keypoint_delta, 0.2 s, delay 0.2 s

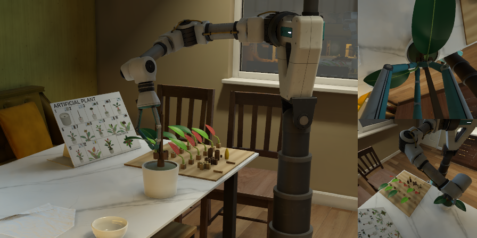R -83 513 1820, 15 96 -22, 99 -15 3, 3, tips 0 -7 199, 8 4 199, -6 4 199. Base. Camera 698, 0 22 98, 100 -1 0

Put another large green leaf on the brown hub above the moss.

R501505500505500500496501499t501508497i491491496m505498498 B500500500
